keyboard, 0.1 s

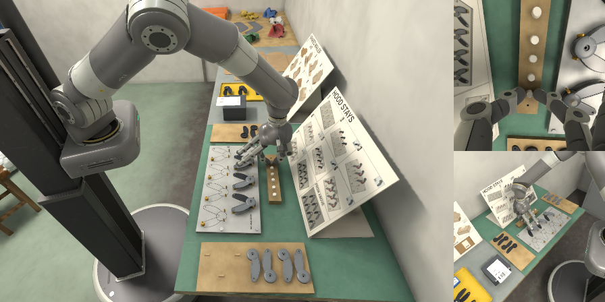R 132 638 624, -1 100 0, -100 -1 5, 12, tips 0 -19 176, 30 122 160, 0 16 178, -30 122 160. Base. Camera 1485, -4 68 73, 100 6 0

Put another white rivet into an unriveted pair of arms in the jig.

> x10 thumb 0 2 0 middle 0 -2 0
